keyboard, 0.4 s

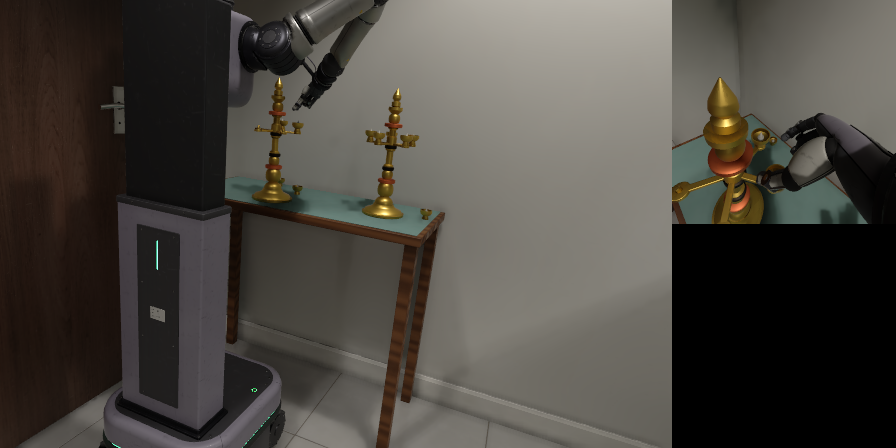R -126 19 1510, -59 81 4, 6 0 100, 34, tips 13 7 105, 13 72 106, 5 37 62, -8 34 55. Base. Camera 1089, 2 25 97, 100 -10 0

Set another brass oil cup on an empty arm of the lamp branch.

> d3 f5 w19 q1 j1
